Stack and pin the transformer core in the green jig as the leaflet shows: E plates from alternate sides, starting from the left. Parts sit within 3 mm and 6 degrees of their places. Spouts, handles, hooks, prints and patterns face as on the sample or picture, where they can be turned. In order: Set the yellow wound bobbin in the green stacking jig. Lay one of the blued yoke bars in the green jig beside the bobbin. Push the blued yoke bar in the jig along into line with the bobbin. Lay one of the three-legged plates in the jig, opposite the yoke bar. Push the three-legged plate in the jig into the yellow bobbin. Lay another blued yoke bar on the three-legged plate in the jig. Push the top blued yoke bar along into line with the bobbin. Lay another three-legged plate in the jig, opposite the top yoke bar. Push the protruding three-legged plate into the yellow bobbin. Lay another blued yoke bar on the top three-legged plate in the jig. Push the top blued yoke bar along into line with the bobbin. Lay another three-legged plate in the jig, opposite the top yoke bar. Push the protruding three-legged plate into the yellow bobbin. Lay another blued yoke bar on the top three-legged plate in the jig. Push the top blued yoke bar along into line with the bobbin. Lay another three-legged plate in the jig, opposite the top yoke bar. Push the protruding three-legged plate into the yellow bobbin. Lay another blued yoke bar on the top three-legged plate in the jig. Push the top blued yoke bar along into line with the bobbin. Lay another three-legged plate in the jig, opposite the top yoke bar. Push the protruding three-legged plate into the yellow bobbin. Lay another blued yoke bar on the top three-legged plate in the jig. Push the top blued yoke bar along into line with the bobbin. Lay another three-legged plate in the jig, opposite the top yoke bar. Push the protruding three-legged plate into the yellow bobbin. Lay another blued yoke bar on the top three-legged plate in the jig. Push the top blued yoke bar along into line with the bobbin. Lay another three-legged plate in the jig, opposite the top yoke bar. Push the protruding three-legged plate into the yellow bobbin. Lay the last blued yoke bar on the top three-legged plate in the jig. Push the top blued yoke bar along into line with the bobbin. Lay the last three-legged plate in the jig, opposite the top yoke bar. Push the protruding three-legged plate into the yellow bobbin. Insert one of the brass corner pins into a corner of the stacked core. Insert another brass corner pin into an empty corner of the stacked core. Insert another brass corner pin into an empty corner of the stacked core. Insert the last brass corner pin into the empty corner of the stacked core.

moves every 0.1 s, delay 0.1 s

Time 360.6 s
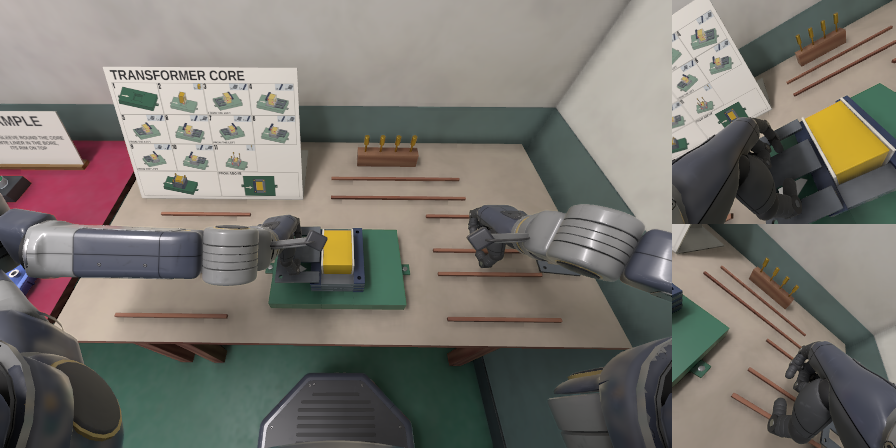C555 R563622317500600500500500600016t517525607i517569607m507544574r490540566l479539559e622548243 L476632320520598499502499400023t518480608i518428608m506455563r490457556l478459551e388571292 E500555

L503499498
L503498499
L503498499
L502499500
L503499500
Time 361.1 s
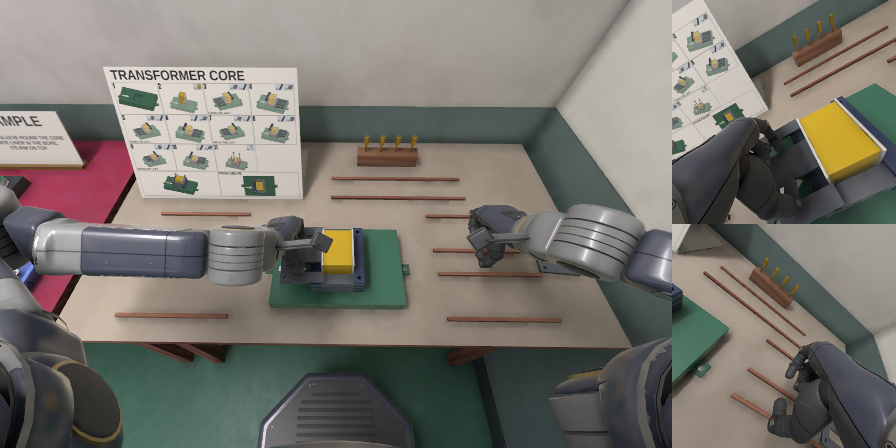C555 R563621317500600500500500600016t517525607i517569607m507544574r490540566l479539559e622548243 L478632320520598499501498400023t519480608i518428608m506455563r490457556l478459551e390572294 E500555

L504498500
L506498499
L506499499e509499507
L506499499
L505498500
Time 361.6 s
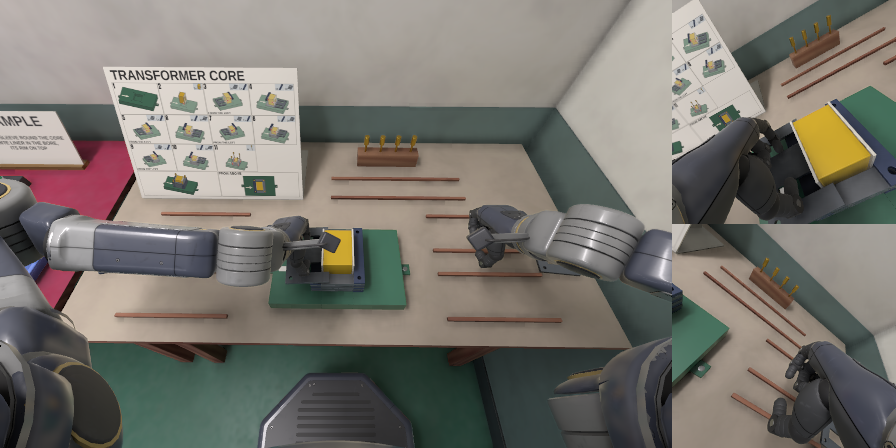C555 R563622317500600500500500600016t517525607i517569607m507544574r490540566l479539559e622548243 L481632319520598499501499400023t519480608i518428608m506455563r490457556l478459551e393572297 E500555

L505498500
L505498499
L505499499
L505499500
L504499500
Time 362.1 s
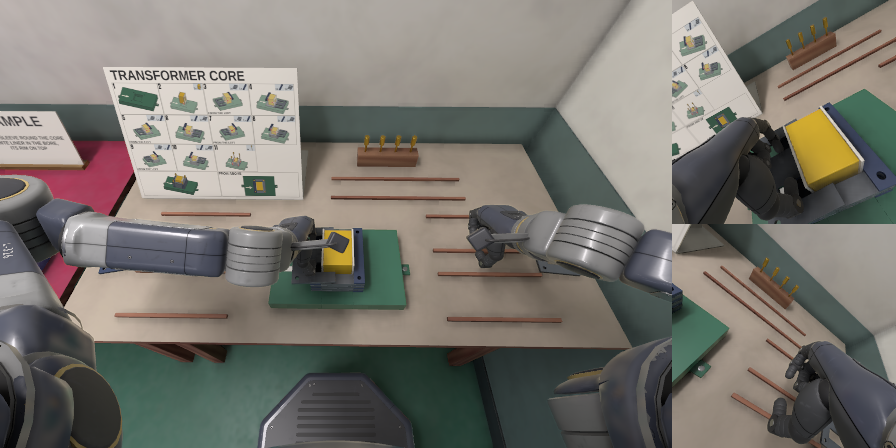C555 R563622317500600500500500600016t517525607i517569607m507544574r490540566l479539559e622548243 L484632320520598499501499400023t519480608i519428608m506455563r490457556l478459551e396574299 E500555

L502500499
hold
hold
Lt501481494i501518492
L500500500t500491497i500509497
L500501500t501500500i501500500
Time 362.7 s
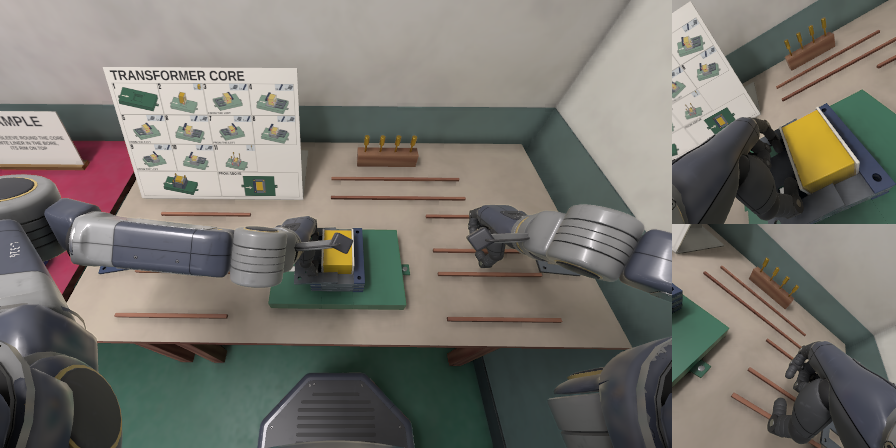C555 R563622317500600500500500600016t517525607i517569607m507544574r490540566l479539559e622548243 L485632320520598499501499400023t518480608i517428609m506455563r490457556l478459551e396574300 E500555

L499500499t501502500i501498500
Lt500503500i501496500
L500499499t499504500i500495500m500500501r500501501l500500501
L500498499t499502499i499497499m500501505r500502504
L499495499t498500499i498499499m500501506r500501503l501502505
